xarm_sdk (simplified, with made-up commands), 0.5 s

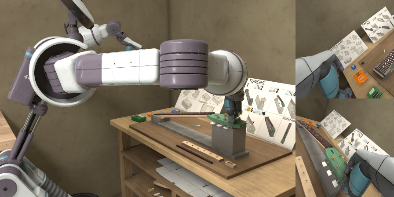R 730 -249 168, 5 5 -100, 75 66 7, 1, tips 24 43 134, 27 74 136, 9 54 93. L 562 517 352, 1 0 -100, -100 0 -1, 42, tips 22 -16 147, 21 -101 148, 9 -55 93. Base. Camera -19 -1274 566, 33 92 -23, 94 -35 -4
right.set_servo_cartesian([729.6, -249.0, 168.0, 176.1, 0.0, 131.2])
right.set_gripper_position(4)
right.move_thumb(24.0, 42.9, 133.6)
right.move_index(26.6, 73.6, 135.8)
right.move_middle(8.8, 54.0, 93.0)
left.set_servo_cartesian([561.5, 517.0, 351.6, -179.7, -0.1, -89.9])
left.set_gripper_position(297)
left.move_thumb(21.8, -15.6, 146.8)
left.move_index(21.5, -100.6, 148.4)
left.move_middle(8.9, -54.6, 92.8)
base.move(0.0, 0.0, 0.0)

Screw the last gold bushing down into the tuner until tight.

right.set_servo_cartesian([729.7, -249.2, 168.3, 176.1, 0.1, 129.4])
right.set_gripper_position(0)
right.move_thumb(24.9, 47.7, 131.4)
right.move_index(28.1, 66.4, 133.6)
right.move_middle(8.8, 54.0, 90.4)
left.set_servo_cartesian([561.6, 517.1, 351.5, -179.7, -0.2, -89.9])
left.move_thumb(20.9, -16.4, 146.6)
left.move_index(21.4, -100.5, 148.4)
left.move_middle(8.9, -54.6, 92.3)
